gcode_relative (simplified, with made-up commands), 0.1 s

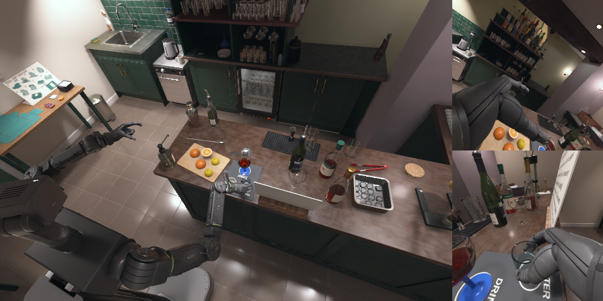R 650 -349 72, 74 -4 -68, -6 -100 -1, 38, tips 13 14 104, 20 63 105, 5 66 105, -9 36 47, -18 35 43. L 549 162 446, 33 -92 -21, -94 -33 -3, 80, tips 13 7 104, 20 -85 105, 5 -85 105, -8 -34 55, -18 -33 50. Base. Camera 100 -572 1141, 54 31 -79, 38 -92 -10

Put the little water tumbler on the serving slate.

T1 G91 G1 X0.4 Y0.5 Z-2.3 A0.8 B-0.1 C-0.8 S23.1
T2 G91 G1 X0.0 Y0.0 Z0.0 A0.0 B0.0 C0.0 S79.4
